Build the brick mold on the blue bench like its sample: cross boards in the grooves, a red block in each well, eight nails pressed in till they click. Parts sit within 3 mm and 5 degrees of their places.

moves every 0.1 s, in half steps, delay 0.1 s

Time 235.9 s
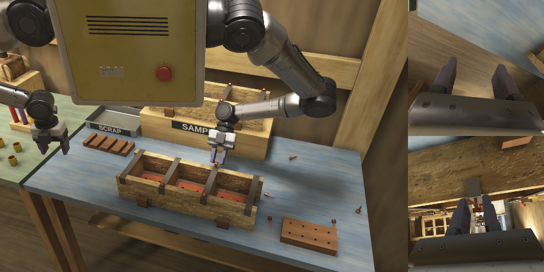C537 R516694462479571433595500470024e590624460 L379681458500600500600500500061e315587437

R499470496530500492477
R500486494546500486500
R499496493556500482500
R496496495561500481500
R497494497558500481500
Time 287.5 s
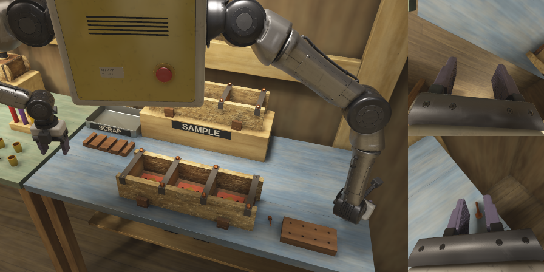C537 R643713435563550559569500427027e604609420 L379681458500600500600500500061e315587437

R498524504500488500500
R498538501500492500500
R497540500
R500530500500500500473
R501514502
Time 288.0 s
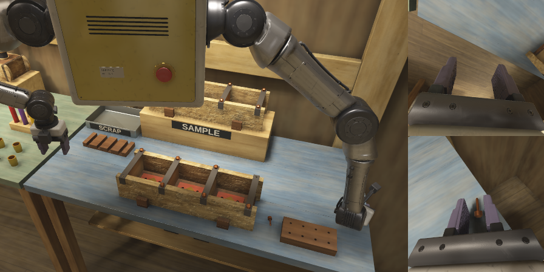C537 R643719436557550565575500434027e598618419 L378681458500600500600500500061e315587437

hold
hold
hold
hold
R500498500
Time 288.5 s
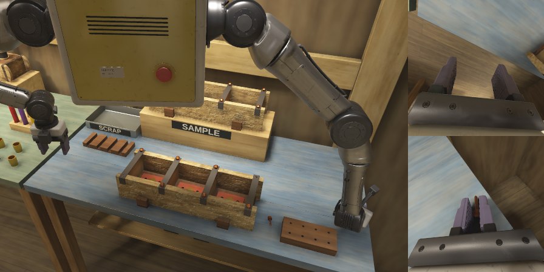C537 R643721436558550565575500433014e596620419 L379681458500600500600500500061e315587437

R499484498
R494468500497502503500
R480454502491508508500e553426520
R464446505486516515500
R444448509480522523500
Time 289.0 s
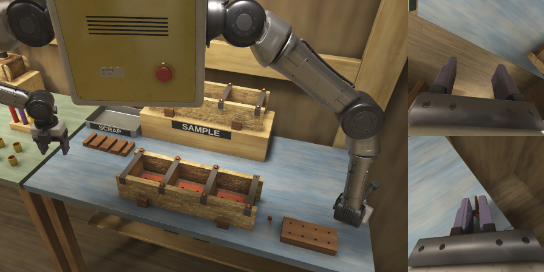C537 R641715436558553562573500431014e603611420 L379681458500600500600500500061e315587437

R420456509471530534500
R400466511468536542500
R390474511470540548500
R387478511474540549500
R387478511477540552500
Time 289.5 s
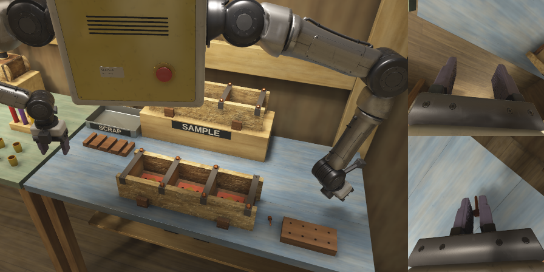C537 R618704438550582528549500413014e614587430 L379681458500600500600500500061e315587437

R387478514481540554500
R387476517485540556500
R384476517489542557500
R385474518494542556500
R384474522499540557500
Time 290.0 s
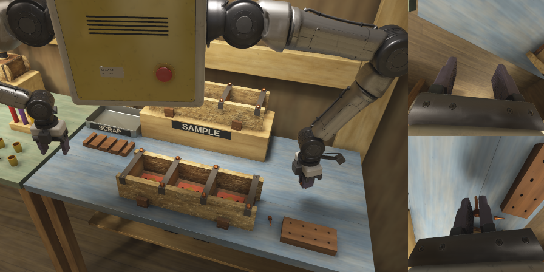C537 R588697442509600501514500401014e616576435 L379681458500600500600500500061e315587437

R384474522502540557500
R394476521505538554500
R407482521507534547500
R428490515508526536500
R453500510506518524500
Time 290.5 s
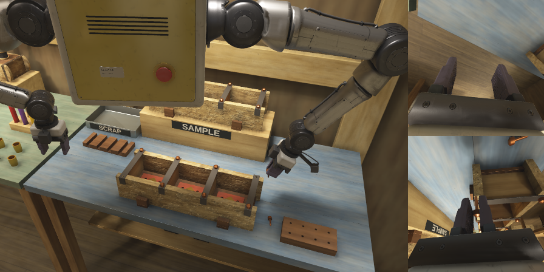C537 R559691447462592509478501402014e616577435 L379681458500600500600500500061e315587437

R477506504503510513500
hold
R498502501
hold
hold
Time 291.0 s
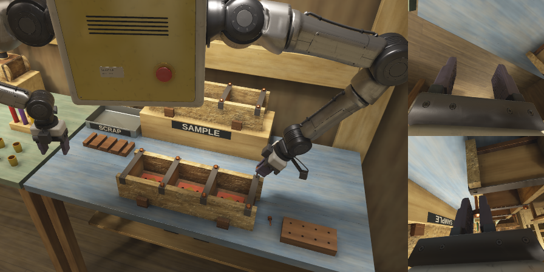C537 R553691449453587515470501405014e615581432 L379681458500600500600500500061e315587437

R500504500
R500510500
R500514500
R500514500
R500512500
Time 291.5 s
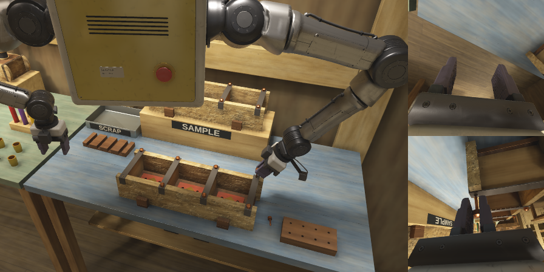C537 R553693449453587515470501405014e615583431 L378681458500600500600500500061e315587437

R500512500
R500512500
R500510500
hold
hold
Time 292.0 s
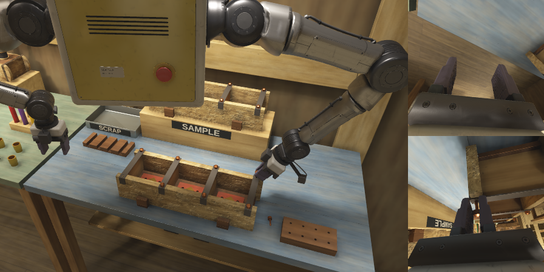C537 R553696449453587515470501405014e614585431 L379681458500600500600500500061e315587437

hold
R500502500498500501510
hold
hold
hold
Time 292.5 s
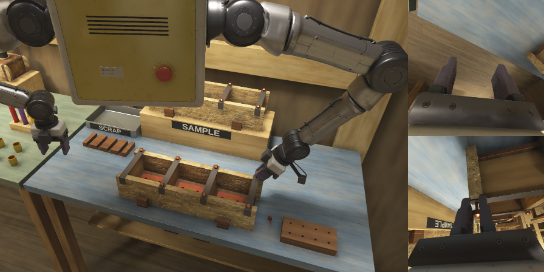C537 R553696449452586515470500405014e614586431 L379681458500600500600500500061e315587437

hold
hold
R500498500
R500482500
R500468500500500497500
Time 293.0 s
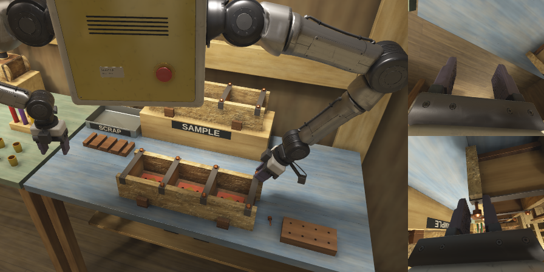C537 R552696449452587515470500405024e614586431 L378681458500600500600500500061e315587437

R500464503497500484500
R495470504493500471476
R491482505487500455500
R490494498481500445500
R490502498482500449500
